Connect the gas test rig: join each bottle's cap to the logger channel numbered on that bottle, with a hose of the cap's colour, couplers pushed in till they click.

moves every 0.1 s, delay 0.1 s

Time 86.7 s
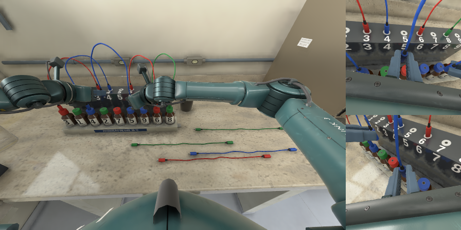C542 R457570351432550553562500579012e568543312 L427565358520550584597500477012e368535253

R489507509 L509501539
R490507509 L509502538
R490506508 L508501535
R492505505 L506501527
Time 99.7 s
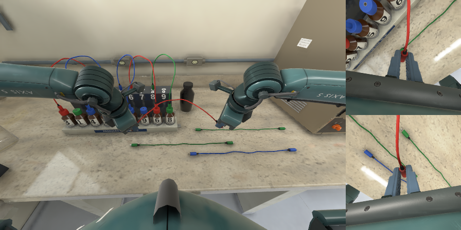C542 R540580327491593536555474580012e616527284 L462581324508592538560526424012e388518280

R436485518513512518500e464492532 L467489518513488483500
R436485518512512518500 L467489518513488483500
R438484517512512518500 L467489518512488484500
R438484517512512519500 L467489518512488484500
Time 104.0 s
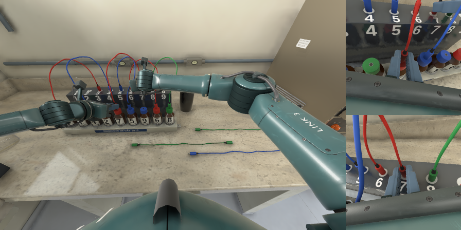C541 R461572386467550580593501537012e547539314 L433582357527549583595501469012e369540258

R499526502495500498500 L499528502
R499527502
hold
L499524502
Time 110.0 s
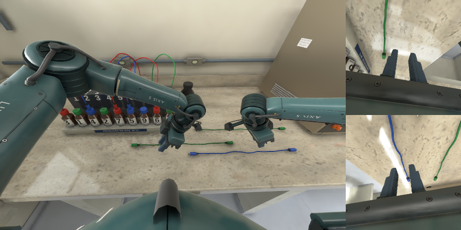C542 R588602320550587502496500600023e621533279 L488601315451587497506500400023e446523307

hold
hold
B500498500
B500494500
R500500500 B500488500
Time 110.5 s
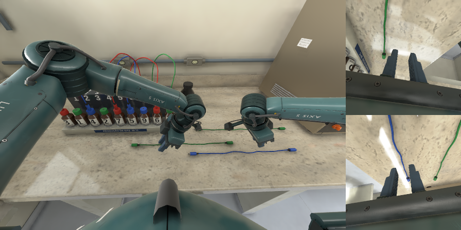C542 R588602320550587502496500600023e621533279 L488601315451587497506500400023e447523307

B500481500
B499476500
B499471499
B499468499
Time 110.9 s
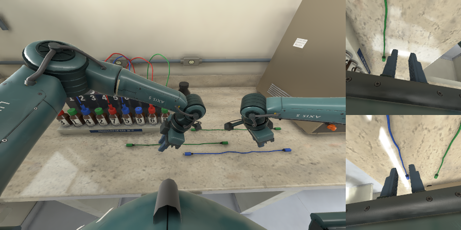C542 R588602320550587502496500600023e621533279 L488601315451587497506500400023e446523307

B500465500
B500464500
B499465500
B499467499
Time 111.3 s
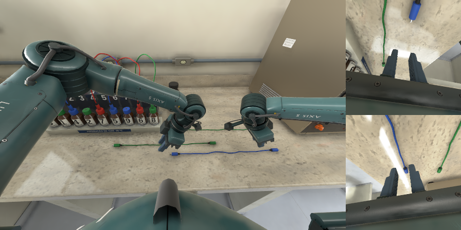C542 R588602320550587502496500600023e621533280 L488601315451587497506500400023e446523307

B499470499
B500473500
B500478500
B500483500
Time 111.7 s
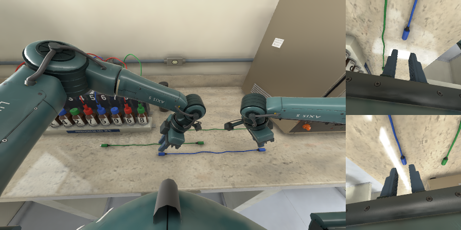C542 R588602320550587502496500600023e622533280 L487601315450587497506500400023e447523307

B500490500
hold
hold
hold
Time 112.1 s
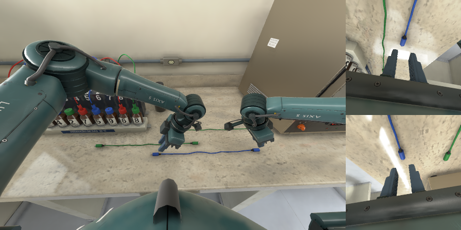C542 R588602320550587502496500600023e620533280 L487601315450587497506500400023e446523307

hold
hold
R502507500 L497507500
R505514500 L493514500
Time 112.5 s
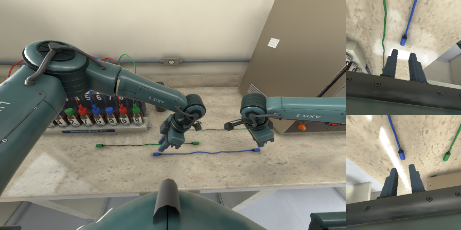C542 R588602320550587502496500600023e620533280 L487601315451587497506500400023e446523307

R508522500 L490522501500501500500
R510526500 L489527501
R508525500 L491525500500501501500
R504520500 L495520500
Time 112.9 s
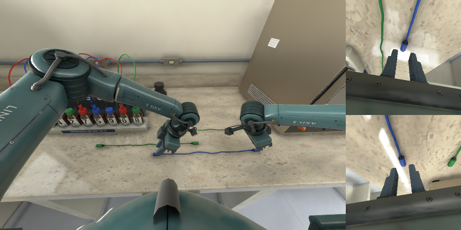C542 R591610320550587502496500600023e621536279 L484609315450587498505500400023e445527308

R501513500 L499513500
R500508500 L500509500
R500504500
L500501500
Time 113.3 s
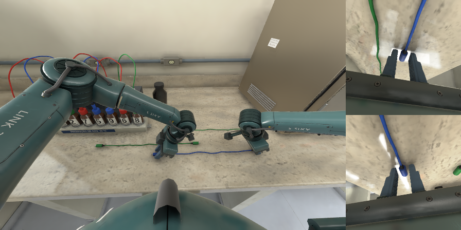C542 R592616320550587502496500600023e621538280 L483616315450586498504500400023e445531309

hold
hold
R500501500500500500477 L500500500500500500477
hold
hold
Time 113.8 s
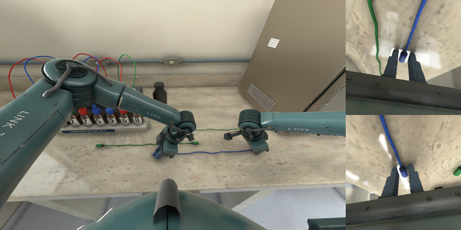C542 R592617320550586502496500600015e621538280 L483616315450586498504501400016e445531309

hold
R501501500
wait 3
R501500500 L500499500
R500497500 L500496500
R498490501500500501500 L501489501500500499500
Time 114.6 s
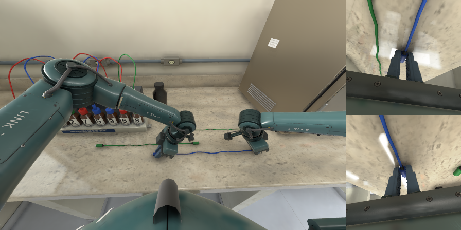C542 R592617320550587502496500600012e621538280 L483616315450586498504501400012e445531309

R495481501500500502500 L500481501501499498500
R489474503501501505500 L496475502503497495500
R479470507502503510500 L490471505506494491500
R469469511503504516500e501487497 L482469508510490487500
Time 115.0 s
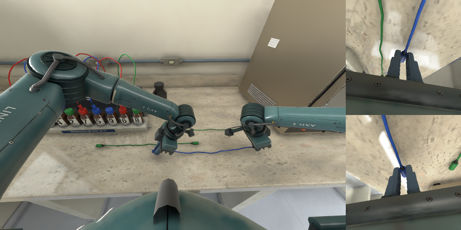C542 R590610320547588503496499600012e622536278 L482609315453588499506502400012e441526308

R462468515505505521500e499487498 L476468510513487483500
R458468516505506523500 L474469511514486480500
R457468516505507524500 L473468512515485479500
R455469518505507524500 L472469513515485480500
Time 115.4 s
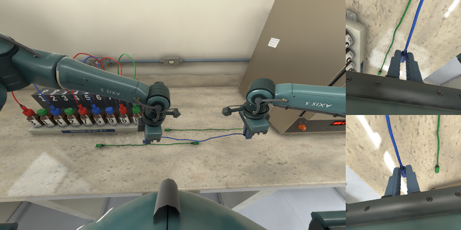C542 R575596326521598506505493600012e622531278 L473595319474596509525516405012e418516301

R454471518505506524500 L471471514515485480500e439496459
R450474520506506524500 L468475515515485480500
R446477522506506524500 L465480515515486480500
R442480523505506525500 L462484516515486480500
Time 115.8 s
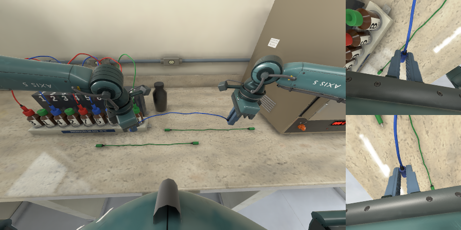C542 R555583334487598513518489598012e620530280 L460583325500596529552525418012e391515284

R440482524505506525500e486500517 L459486518515485480500
R439482525506507524500 L458487518515485480500
R439482525506507524500 L458487518515485480500
R440482525506506524500 L458486518515485480500
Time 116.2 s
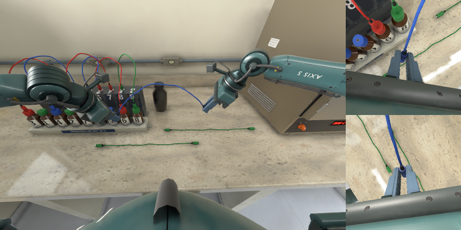C542 R530574344456587523531491595012e614530287 L444577332518584551574522437012e372527261

R440482525506506524500 L458485518516485480500
R442483525505506522500 L462487517514487482500
R445486524504505519500e471506523 L468491516512489484500
R450491524504504514500e469504522 L479495515509492488500
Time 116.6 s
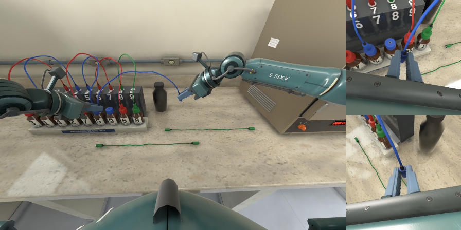C542 R505566355432565534542496591012e605534297 L426571340527564572590510458012e366539241

R454497523503503508500e464501522 L490500513505495494500
R458500522501501504500 L499504513502497497500
R459502522501500502500 L503506513
R459503522501501501500 L504506512501499499500
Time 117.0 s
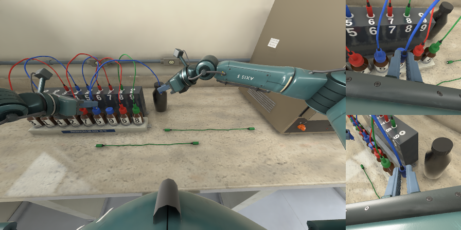C542 R485564365425554538545500589012e590535306 L421571345527554580594502466012e365540238

R459503521501501501500 L504506512501499499500
R459502522501501501500 L504506512501499498500
R459502522501500501500 L504506512501499498500
R460502521501500501500 L504506511501499499500
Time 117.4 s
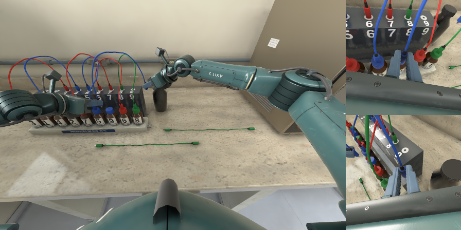C542 R467564374424552539546500589012e572537312 L422573351527552581595501468012e366539244

R461502520501501501500 L503506511501499499500
R468503517 L503504509e502495509
R477502512501500500500 L502503507
R488502507501500500500 L502501504501500500500
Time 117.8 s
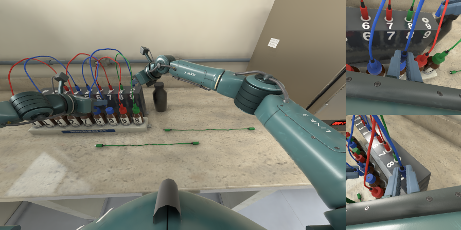C542 R451565382423550540547501589012e551541313 L424576355527551582595500469012e367538249

R495501503
hold
hold
hold
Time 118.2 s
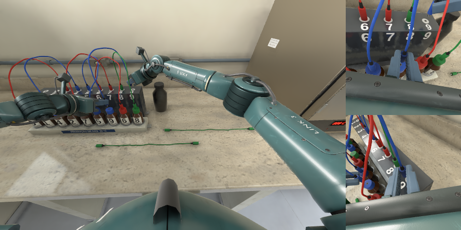C542 R448565384423550540547500588012e546542312 L424576356527550582595500469012e367537250

hold
R501503502 L500502500
R502505504 L501504500
R502507504 L501506500
R502507503 L501506500
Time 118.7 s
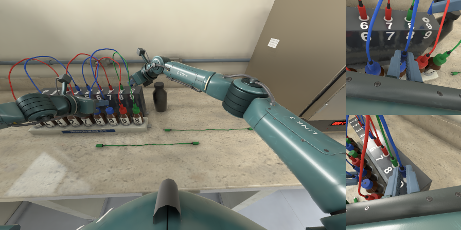C542 R448567385423550540547500588012e546542312 L425578356527550582595500469012e367538250

R501506501 L500506500500500501500
R500505500 L500505500
R500505500 L500505500
R500506500 L500506500
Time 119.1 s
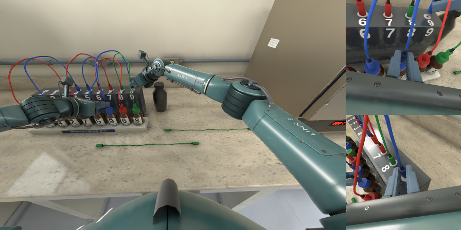C542 R449569386423550540547500588012e545544312 L425580356526551582595501469012e368538250

R500507500499500500500 L500507500499500500500
R500508500 L499508500
R499512501498500498500 L499511500497500500500
R499516501498500497500 L499515501496499500500
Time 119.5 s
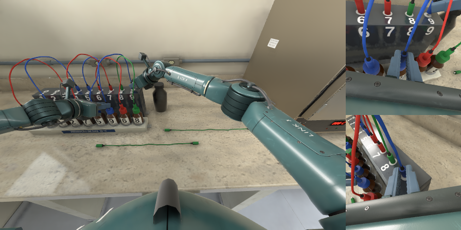C542 R449571386423549540547501588012e545545313 L425581357527550582595501468012e367539251

R499519501497500497500 L499519501495499500500
R499523502497499496500 L499522501495500501500
R498526502496499496500 L499525501494500501500
R498527502 L499528501
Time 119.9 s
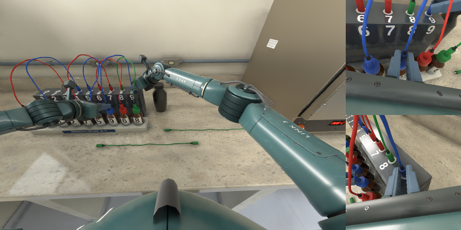C541 R448573387423550540547501588012e543547313 L424582358526550583595502469012e367539253

R498528502496500495500 L499528501493500500500
hold
hold
R499521502496499495500 L499518501494500500500
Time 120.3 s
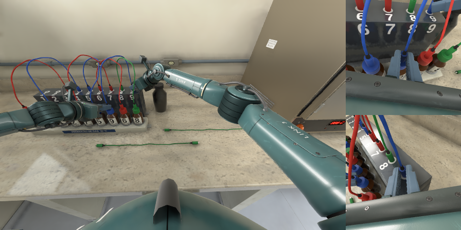C541 R448573387423549541547501588012e543547314 L424583358526550583595501469012e367540254

R499514501497499496500 L499512501495500500500
R500507501498500497500 L500506501497500500500
R500502501500500499500 L500501500499500500500
R500499500 L500498500
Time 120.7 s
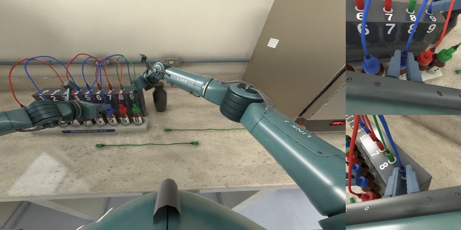C542 R449572386423550540547501588012e545546312 L424583357527550582595501469012e368539251

R500498500 L500497500
R500497500 L500496500
hold
hold
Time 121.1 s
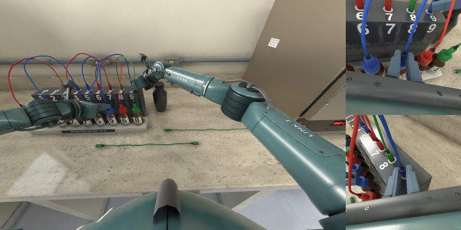C542 R449572385423551540546501589012e545546312 L425583356527551581595500469012e368539251

R501497500500500500511 L500496500501500500511
hold
hold
hold
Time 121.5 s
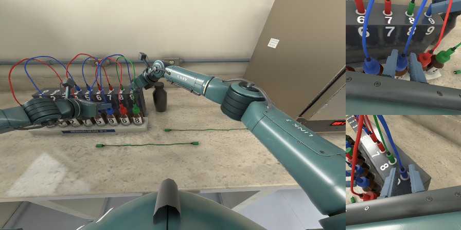C542 R449571386423550540546501589023e545545312 L425581356527551582595501468023e368539251

hold
L500501499
R502499499 L499499497
R506495497 L498495493
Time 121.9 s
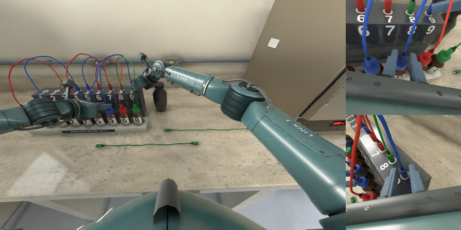C542 R449571386423551540546501589023e545545312 L425582356527551582595501469023e368539251

R512490494 L497490490
R521488490 L496487486
R531488485500500499500 L495485484500500501500
R542490479500500498500 L496486485499501502500
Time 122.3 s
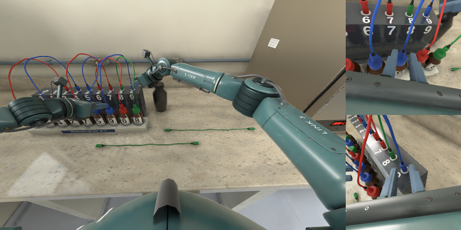C542 R456567382423551540546501589023e553543313 L423577351527551582595501469023e367539246

R550493474499499497500 L497487487498502502500
R556496471499499496500e562485487 L496488488498502503500
R558497470499499496500 L497489489498502503500
R558497471499498496500 L498490490497503504500
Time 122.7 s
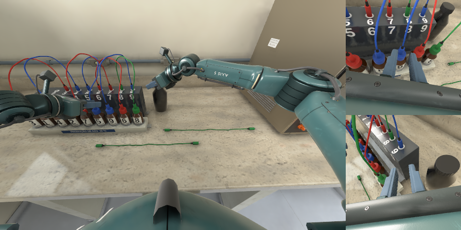C542 R477564371425554539546499589023e577536310 L421571346527554580594504466023e365540239

R558499473498498494500 L502491491496504505500
R558503478497497489500 L513496494493506509500
R557506483496495484500 L524501497490509513500e505481529
R557511490495494480500 L534506501488512516500
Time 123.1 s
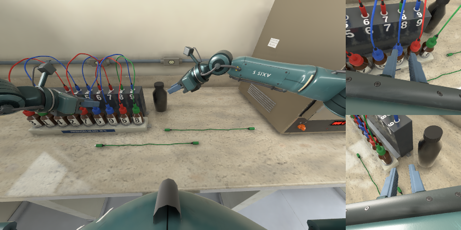C542 R501564361431563536543496590023e599534301 L425568342526563573591510459023e366539240

R558514493494494477500 L540509503486514519500
R558515495494494476500 L544511503484514520500
R558514495494493475500e506487493 L544510503485514521500e536465561
R559513496494493475500e504487494 L544509503485515521500e543466558
